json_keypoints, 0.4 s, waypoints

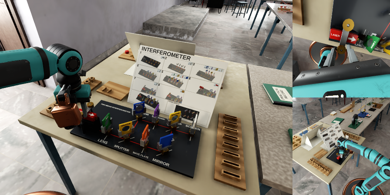R 435 20 122, 0 0 -100, 69 -73 0, 35. Base. Camera 200 -468 580, 64 47 -61, 61 -79 3
{"arm": {"points": [435.1, 19.1, 242.4, 416.7, 39.5, 122.4, 454.3, -0.4, 122.4]}, "base": [0.0, 0.0, 0.000]}

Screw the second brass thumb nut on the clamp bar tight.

{"arm": {"points": [434.4, 19.4, 242.8, 408.6, 13.4, 122.6, 462.0, 26.1, 123.0]}, "base": [0.1, 0.0, 0.001]}
